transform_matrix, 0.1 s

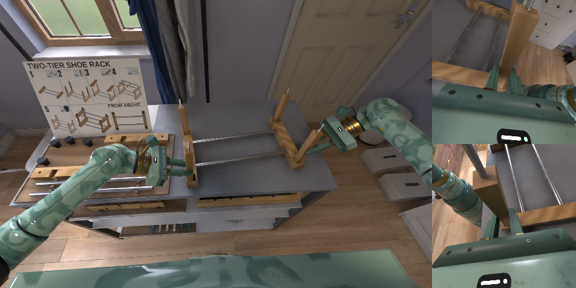R 443 -338 108, -10 76 -65, 99 13 0, 21. L 388 72 107, 12 -84 -52, -99 -15 2, 21. Base. Camera 122 -4 596, 59 -3 -81, -5 -100 0
right matrix: -0.083 0.992 -0.100 0.443 0.641 0.130 0.756 -0.338 0.763 -0.001 -0.647 0.108; gripper: 0.021
left matrix: 0.092 -0.989 0.117 0.388 -0.516 -0.147 -0.844 0.072 0.852 0.017 -0.524 0.107; gripper: 0.021
base: 0.000 0.000 0.000

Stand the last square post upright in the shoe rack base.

right gripper: 0.000
left matrix: 0.094 -0.989 0.113 0.386 -0.521 -0.146 -0.841 0.074 0.849 0.020 -0.529 0.104; gripper: 0.000
